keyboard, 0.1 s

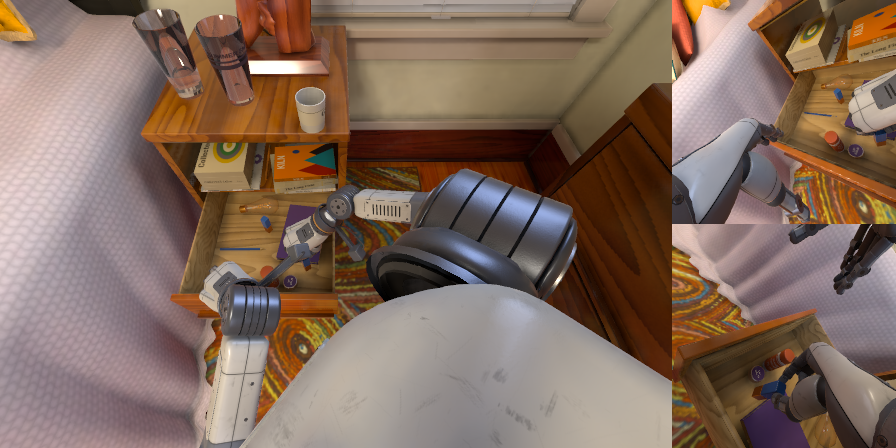R -81 658 289, -6 99 12, -91 0 -42, 5, tips 15 32 124, 15 61 125, 6 44 63, -10 42 56, -22 41 51. L -174 539 159, 0 100 0, 77 0 -64, 96, tips 15 12 123, 21 -106 124, 4 -106 125, -13 -107 122, -28 -104 102. Head -50 60. Camera 799, 0 86 51, 100 0 0

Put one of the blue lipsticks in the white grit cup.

R> a2 r23 w3 e2 x5
